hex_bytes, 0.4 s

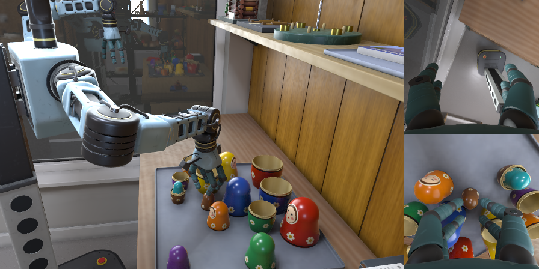R 28 508 750, 7 99 7, -69 0 73, 28, tips 18 -22 131, 19 22 131, -19 21 131, -19 -22 131. L -390 252 1352, 0 100 0, 58 0 -81, 112, tips 19 66 131, 19 -66 131, -19 -66 131, -19 66 131. Base. Camera 588, 1 41 91, 100 -2 0

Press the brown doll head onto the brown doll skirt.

7FB7F181C7F47F2813C0F800800800800800800800800800800800800800800800800800800000800800800800800800800800800800800800800800800
